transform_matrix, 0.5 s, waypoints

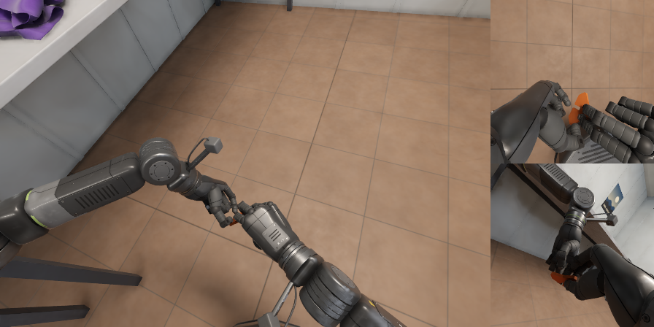R 464 126 500, 39 54 -74, 45 59 67, 1, tips 15 39 124, 24 55 125, 5 54 125, -10 43 56, -22 42 51. L 461 151 481, -57 -59 -57, -68 -6 74, 22, tips 17 -21 106, 17 -72 108, 6 -43 74, -10 -40 65, -21 -39 59. Base. Head 15 30. Camera 331 25 999, 47 22 -86, 22 -97 -13
right matrix: -0.800 0.453 0.394 0.464 0.600 0.590 0.540 0.126 0.012 0.668 -0.744 0.500; gripper: 0.001; thumb: 0.015 0.039 0.124; index: 0.024 0.055 0.125; middle: 0.005 0.054 0.125; ring: -0.010 0.043 0.056; little: -0.022 0.042 0.051
left matrix: 0.465 -0.675 -0.573 0.461 -0.806 -0.056 -0.589 0.151 0.365 0.736 -0.570 0.481; gripper: 0.022; thumb: 0.017 -0.021 0.106; index: 0.017 -0.072 0.108; middle: 0.006 -0.043 0.074; ring: -0.010 -0.040 0.065; little: -0.021 -0.039 0.059
base: 0.000 0.000 0.000
head: 0.262 0.525

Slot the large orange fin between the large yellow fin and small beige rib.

right matrix: -0.792 0.472 0.388 0.466 0.611 0.590 0.528 0.120 0.020 0.655 -0.755 0.501; gripper: 0.000; thumb: 0.017 0.061 0.115; index: 0.022 0.045 0.121; middle: 0.005 0.043 0.120
left matrix: 0.333 -0.773 -0.540 0.474 -0.872 -0.034 -0.489 0.208 0.359 0.633 -0.685 0.511; middle: 0.006 -0.044 0.074; ring: -0.009 -0.040 0.065
